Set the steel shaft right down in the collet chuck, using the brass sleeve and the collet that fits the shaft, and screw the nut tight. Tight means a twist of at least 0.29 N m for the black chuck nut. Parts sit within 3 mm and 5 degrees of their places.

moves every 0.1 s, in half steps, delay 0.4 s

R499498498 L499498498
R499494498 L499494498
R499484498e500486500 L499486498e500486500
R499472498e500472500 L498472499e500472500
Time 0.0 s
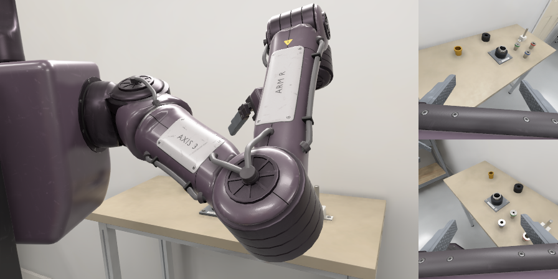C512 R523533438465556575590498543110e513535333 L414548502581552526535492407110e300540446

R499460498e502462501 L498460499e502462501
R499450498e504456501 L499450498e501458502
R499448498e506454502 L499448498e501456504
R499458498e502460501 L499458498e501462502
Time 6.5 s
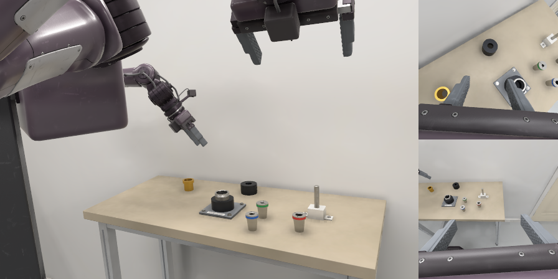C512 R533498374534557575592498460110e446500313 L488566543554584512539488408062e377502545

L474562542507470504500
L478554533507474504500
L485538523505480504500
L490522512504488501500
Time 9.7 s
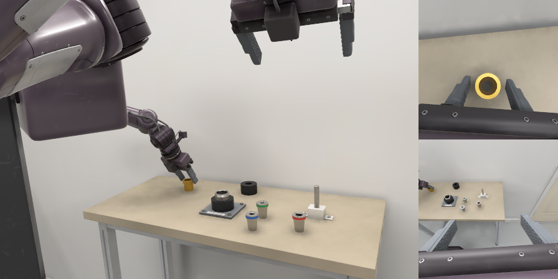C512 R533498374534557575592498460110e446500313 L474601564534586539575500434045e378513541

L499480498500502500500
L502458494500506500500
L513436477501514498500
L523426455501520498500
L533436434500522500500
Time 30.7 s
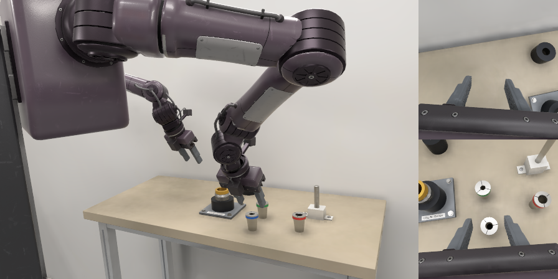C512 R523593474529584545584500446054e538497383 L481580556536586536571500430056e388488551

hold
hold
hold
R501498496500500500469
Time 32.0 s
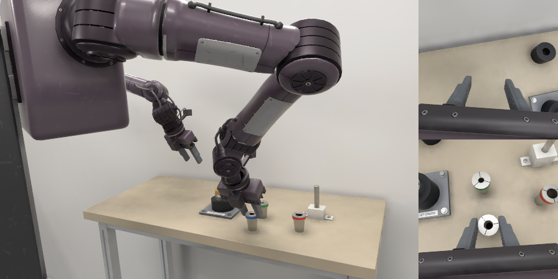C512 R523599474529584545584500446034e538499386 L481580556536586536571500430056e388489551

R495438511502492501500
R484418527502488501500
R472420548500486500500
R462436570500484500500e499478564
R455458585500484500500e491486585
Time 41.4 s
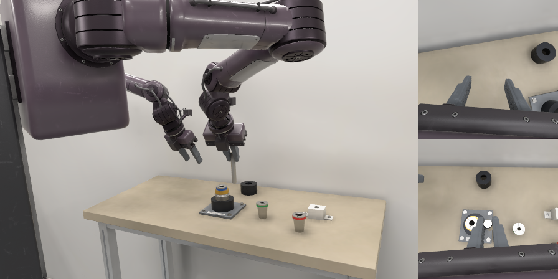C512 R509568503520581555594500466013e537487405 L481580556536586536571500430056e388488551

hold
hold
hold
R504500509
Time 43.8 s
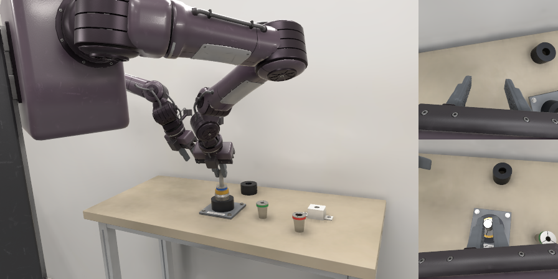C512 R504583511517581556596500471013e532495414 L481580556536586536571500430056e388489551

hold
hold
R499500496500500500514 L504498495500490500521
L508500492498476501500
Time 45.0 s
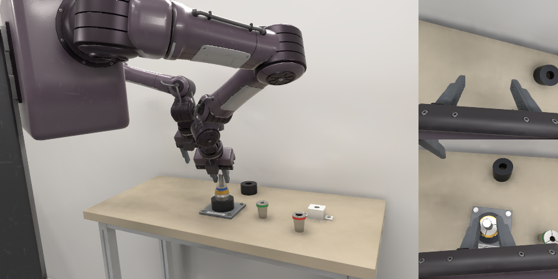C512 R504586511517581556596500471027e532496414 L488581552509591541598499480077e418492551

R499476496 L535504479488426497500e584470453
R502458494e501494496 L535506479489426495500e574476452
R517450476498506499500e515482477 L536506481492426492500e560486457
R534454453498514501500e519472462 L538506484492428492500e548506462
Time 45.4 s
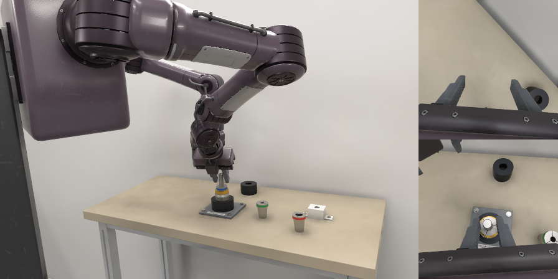C512 R504585511517581556596500471027e532496414 L494582548487594532593500537077e440484543

R552474434498520501500e521476448 L540508484494428490500
R564494418496522501500 L538512484494426490500
R569504411495524503500 L539512486495426488500
R569506411495524503500 L540514490497428487500e527526472
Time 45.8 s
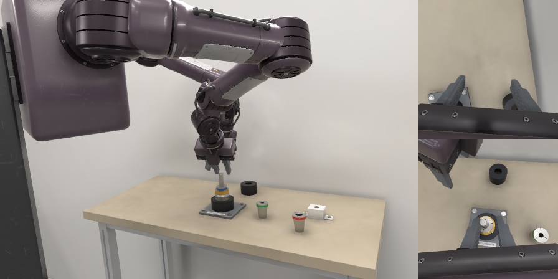C512 R508576506520582554594500466027e535491409 L503584544479597515559500581077e453481534

R567510409495524503500 L539514494501428488500e525524470
R566510413496524501500 L538514496501426488500e523532471
R561512417496524501500 L535516500503426488500
R553510430495520503500 L534518505505428489500
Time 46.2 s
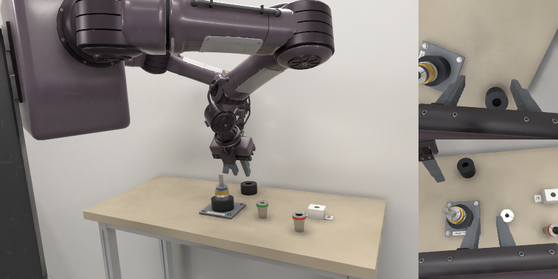C512 R523576487527584547586500450027e539489393 L512587542483598501506501600077e458488529

R537510448497514503500 L533520507505428489500
R524506467498510499500 L530520511507430490500
R509502484 L521518512508440492500e526530453
L514514510505454495500e524522451
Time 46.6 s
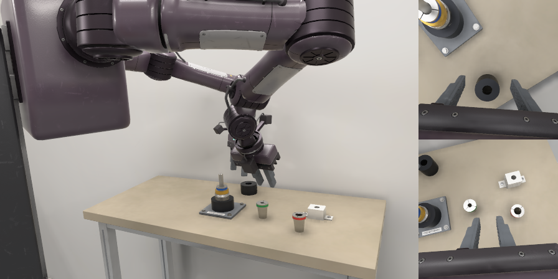C512 R537579470533586540576500435027e539488377 L522591542492600496452500588077e461494524

R498498501500500500500 L507508506503470497500e519514462
L501500502503484497500e510510478
L494498498502492499500
hold
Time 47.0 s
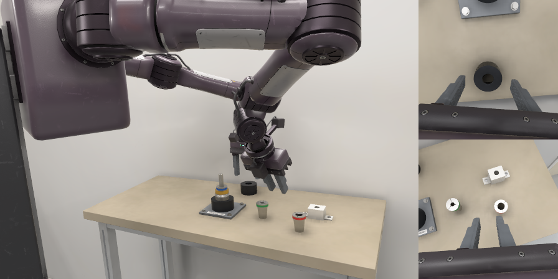C512 R540580465535586537573500432027e539488373 L528596545499600498418500557077e466500515

hold
hold
hold
hold
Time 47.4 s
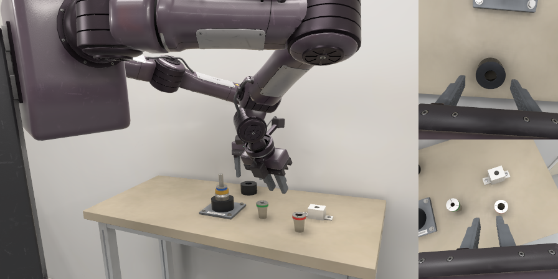C512 R540580465535586537573500432027e539488373 L530596546500600500413500550077e467501512

R496498501
hold
R496498501
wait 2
L487514496e495506505
L483532495
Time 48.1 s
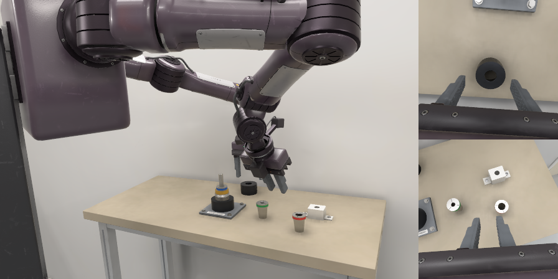C512 R540580466535586537573500432027e539488373 L530596546500600500413500550077e467501512

L483540495
L489536495501500498500
L493526496
R498498499 L492518498
hold
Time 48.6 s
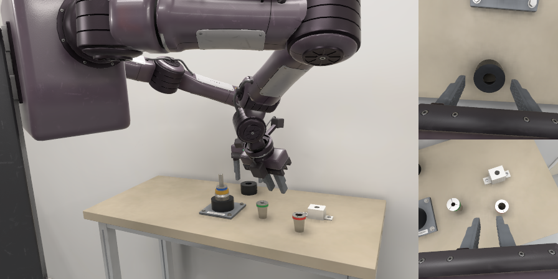C512 R540580466535586537573500432027e539488373 L528602546499600500413500550077e466504511

hold
hold
L493496496500500500469
hold
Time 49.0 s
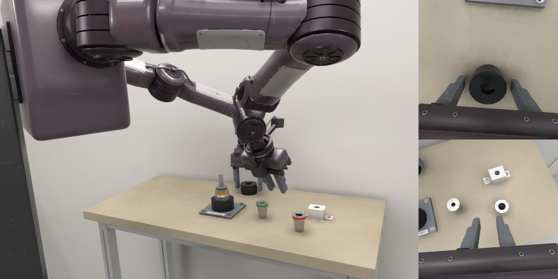C512 R540580466535586537573500432027e539488373 L528608546500600500414500550077e466508509

hold
L492496498
hold
hold
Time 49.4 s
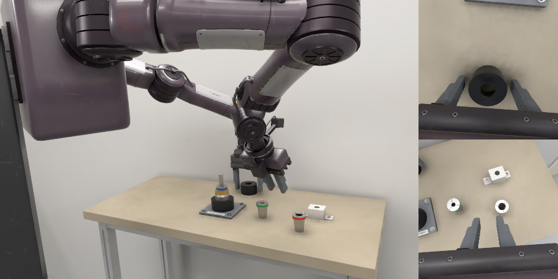C512 R540579466535586537573500432027e539488373 L528608546500600500413500550077e466508509

hold
hold
L490492497
L490474497e497474524
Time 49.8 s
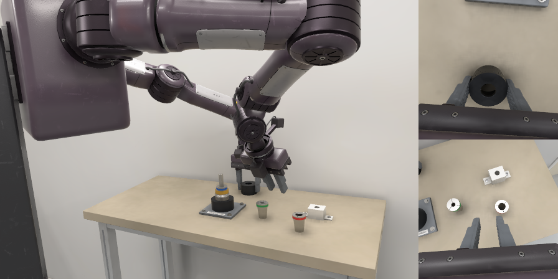C512 R540579466535586537573500432027e539488373 L528608546500600500414500550056e466508509

L490448497501502498500e492452552
L486420492500506500500e475430576
L480400484498508499500e464424583
L473396472498508499500e459428572
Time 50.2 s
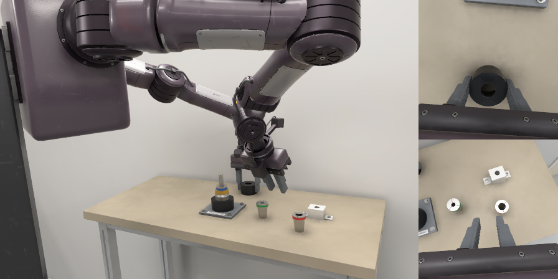C512 R540580466535586537573500432027e539488373 L528606546500600500414500550056e466506511

L466400457500508500500e457436557
L457416440499510502500e459444543
L450432428498508501500e459456534
L440458417498508501500e461476528
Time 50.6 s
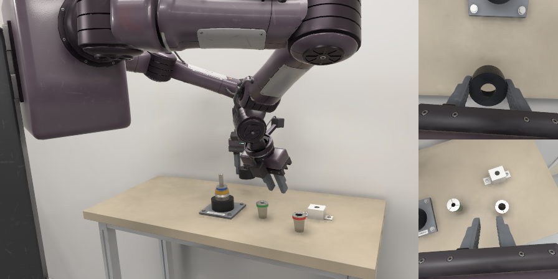C512 R540579466535586537573500432027e539488373 L526587543501600500416501555056e457489530

L436478411499508502500e469494520
L439494414499508502500e480502513
Re500494508 L444508420499508502500e488504505
L455512438498506501500
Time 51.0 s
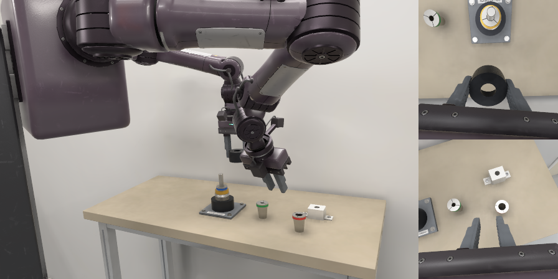C512 R540580466535586537573500432027e539488373 L516572528501600500420501560056e446479540

L472510459
L485506479
hold
hold
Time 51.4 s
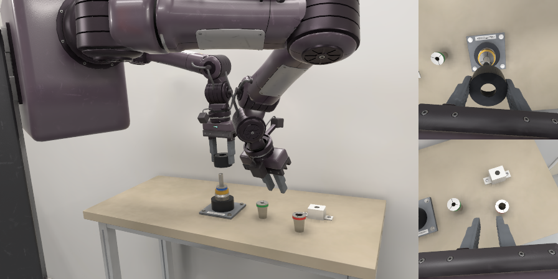C512 R540579466535586538573500432027e539487374 L504573512501600500424500565056e441479543

hold
hold
hold
L496498499
hold
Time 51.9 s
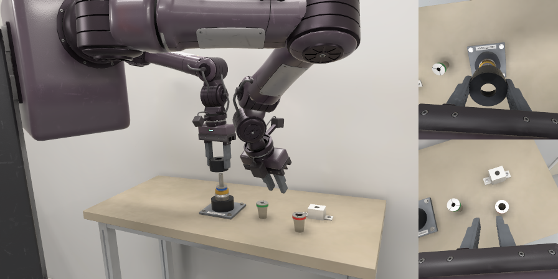C512 R540580466535586537573500432027e539487374 L503574509500600499424501565056e441480543

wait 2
L501498502502500501500
L505502504
L504506501
L500510500
L498518499
L498524499
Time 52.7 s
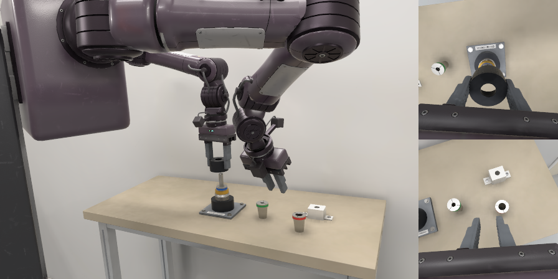C512 R540579466535586537573500432027e539487374 L503575510500600500424500565056e442481542

L496530499
L496534499
L498534499
L498532499
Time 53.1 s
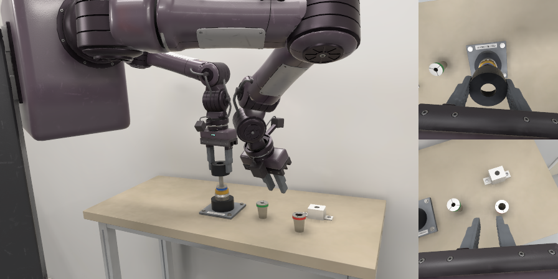C512 R540580466535586537573500432027e539487374 L504579510500600500424500565056e443483542

L498528499e513512491
L496522499
L498516499
L496512499
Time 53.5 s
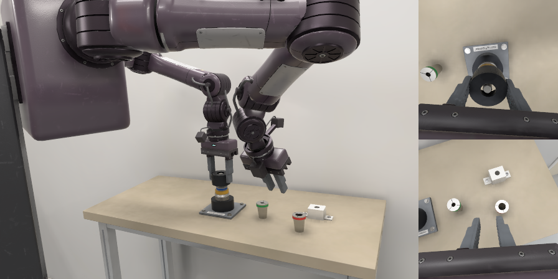C512 R540580466535586537573500432027e539487374 L504587510500600500424500565056e444487541

L498510499
L498508499500508500500
L496502501500546500500
L496500501500586500500e517480492
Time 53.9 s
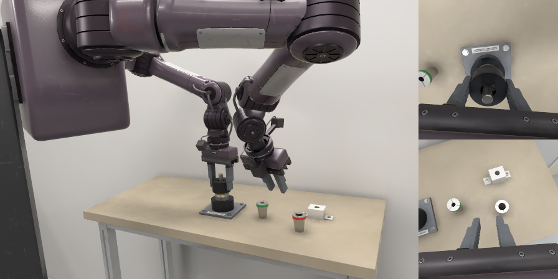C512 R540580466535586537573500432027e539487374 L503592510500600500424500565056e445489540

L496500501500604500500
L496500501500608500500e517476490
L496500501500608500500
L496500501500606500500e518472488
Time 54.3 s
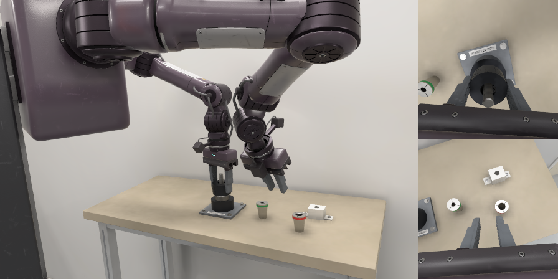C512 R540580465535586537573500432027e539488374 L504593510500600500450500587056e446487539

L496500501500606500500
L496500501500608500500
L495500503500608500500e511486491
L495500503500608500500e506504493
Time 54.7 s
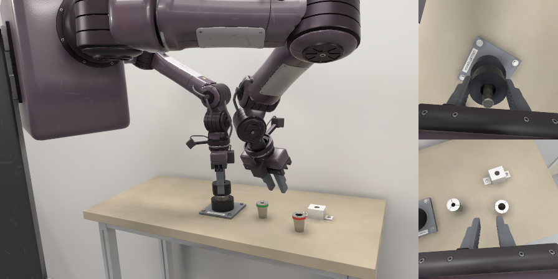C512 R540580465535586537573500432027e539487374 L504593510500600500529500596056e449481537

L497500503500608500500e503506497
L497500503500608500500e506506493
L497500503500608500500e502504499
L497500503502608501500e505500497
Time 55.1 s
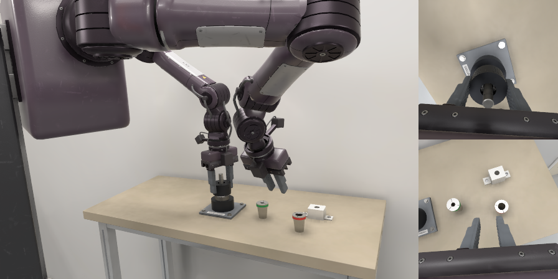C512 R540579465535586537573500432027e539487374 L504593510500600500590500543056e451478536

L497500503502606501500e505500497
L497500503502606501500e505504495
L498498501502608501500e505502495
L498498501502608501500e505504495
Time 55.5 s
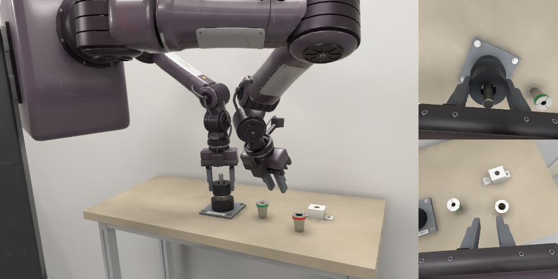C512 R540579466535586538573500432027e539487374 L504593510500600500593500463056e451478536

L498498501502608501500e505504495
L498498501502608501500e505500497
L498498501502608501500e505506495
L498498501502608501500e505506495
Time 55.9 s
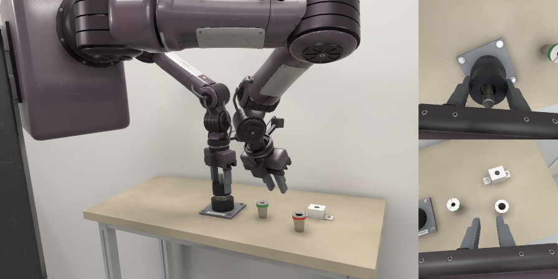C512 R540580466535586537573500432027e539487374 L504593510500600500537500407056e451478536

L498498501500608500500e505500495
L498498501500608500500e505500495
L498498501500608500500e505500495
L498498501500608500500e508498492
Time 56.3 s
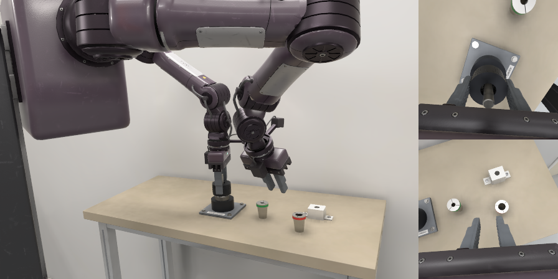C512 R540580466535586537573500432027e539487374 L504593510500600500456500410056e451478536

L498498501500608500500
L498498501500608500500
L496498501500608500500
L496498499500602500500
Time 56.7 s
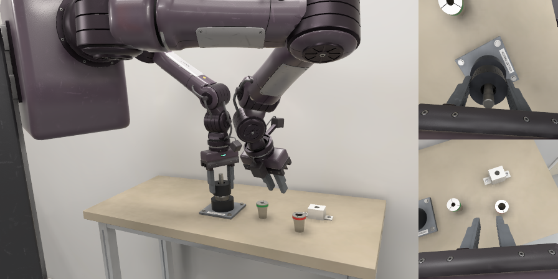C512 R540579466535586537573500432027e539487374 L504594510500600500404500471056e451477536

L496498499500574500500e529462464
L496498499500544500500e533458455
L496496499502520501500e524472465
hold
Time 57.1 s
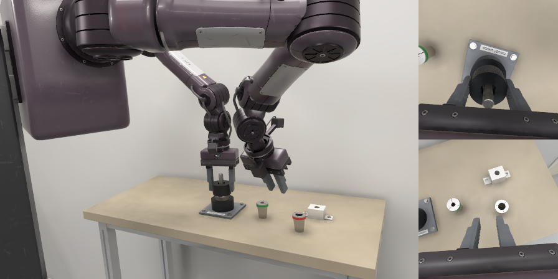C512 R540580466535586537573500432027e539487374 L504594510500600500413500549056e454471532

hold
L496496499500500500500
hold
hold
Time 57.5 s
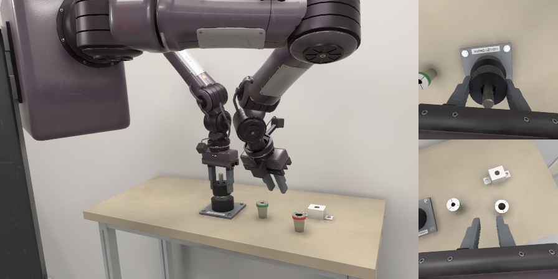C512 R540580466535586537573500432027e539487374 L504594510500600500425500566056e458464526

L496498499500500500511
hold
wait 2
L498500501500492500500
L499500502500454500500
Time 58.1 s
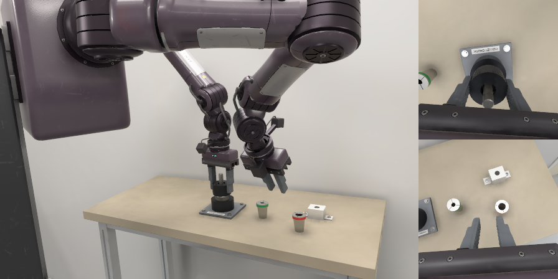C512 R540579466535586537573500432027e539487374 L504594510500600500425500566056e459465526

L499500502500414500500e478544535
L498500499500396500500e469562545
L496500501500392500500e465566542
L496498501502390499500e470562531
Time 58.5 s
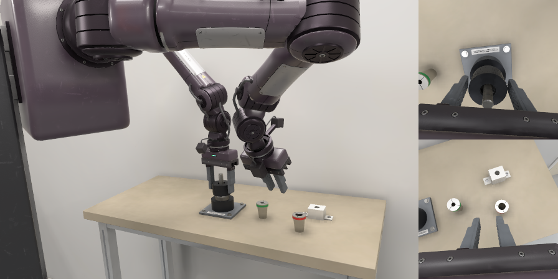C512 R540579466535586537573500432027e539487374 L503594510500600500420500560067e458466527

L496498501502390501500
L498498499500392500500
L499500498501392498500
L499500498501392498500
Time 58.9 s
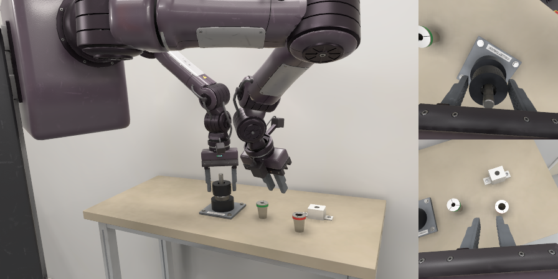C512 R540580466535586537573500432027e539488374 L504594510500600500401500485067e450479536

L498498499500392500500
L498498501500390500500
L498500499500390500500e494526500
L496500499500392500500e501512498
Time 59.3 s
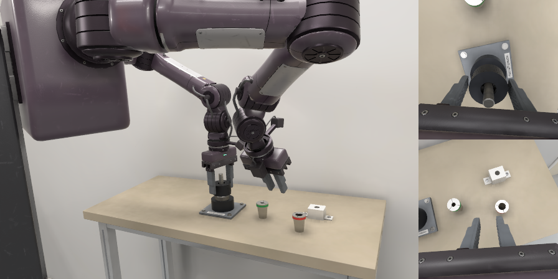C512 R540579466535586537573500432027e539488374 L503594510500600500444500417067e447486539

L499498498500392500500
L499498498500392500500
L498500499502392501500
L496500499502392501500
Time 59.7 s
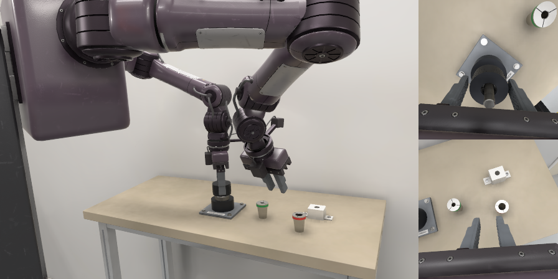C512 R540579466535586537573500432027e539487374 L504594510500600500524500403067e445491540

L496498499501390498500
L498498499501390498500e497518497
L498498499500392500500e505502495
L498498499500392500500e505504495
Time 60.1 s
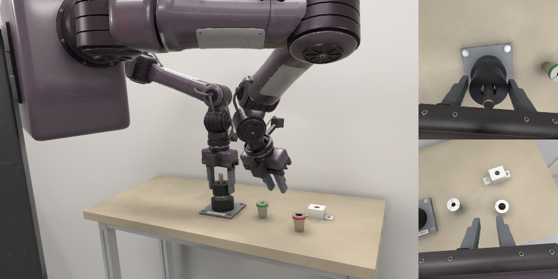C512 R540579466535586537573500432027e539488374 L504594510500600500588500452067e443497540

L498500499500390500500e505498497
L498500499500390500500
L498496499500392500500e503506497
L496500499500392500500e507496498
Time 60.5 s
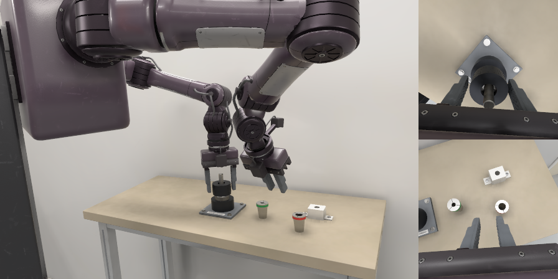C512 R540579466535586537573500432027e539487374 L504594510500600500594500533067e441499540

L498498499500392500500e507496498
L498498499500390500500e505498497
L496500499500390500500e505498497
L498498499501392498500
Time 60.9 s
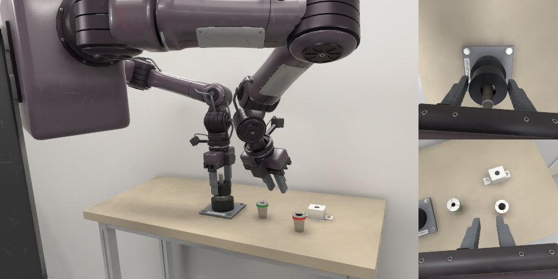C512 R540580466535586537573500432027e539488374 L503594510500600500539500592067e442499540

L498498499500394500500
L498498499500410500500
L498500499500434500500
L496500499500464500500
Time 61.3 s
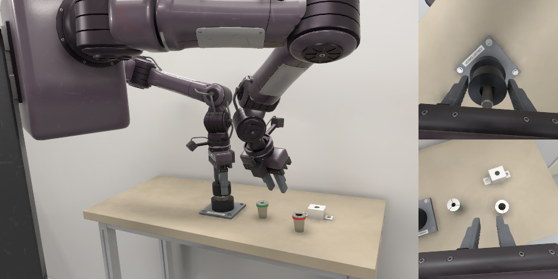C512 R540579466535586537573500432027e539487374 L504594510500600500458500591067e441499540

hold
hold
L498498499500500500479
hold
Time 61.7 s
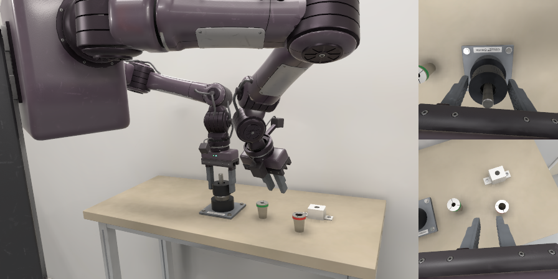C512 R540580466535586537573500432027e539487374 L503594510500600500414500551067e440503539

hold
hold
hold
hold
L496498499500508500500
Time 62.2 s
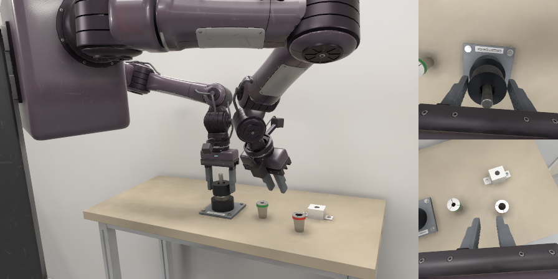C512 R540580466535586537573500432027e539487374 L504594510500600500413500549058e440503539

L496498499500546500500e511486499
L496498499500588500500
L496498499500606500500
L496498501500610500500
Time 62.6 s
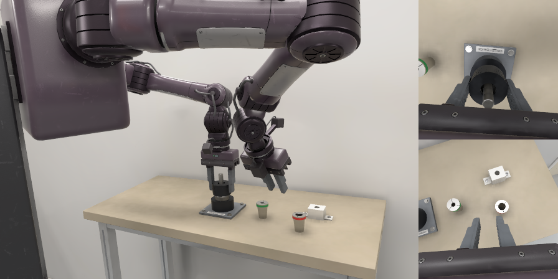C512 R540580466535586537573500432027e539487374 L504594510500600500414500551058e440503539

L496498501500610500500e513474499
L496498501500608500500
L496498501500608500500
L496498501500610500500e514476496
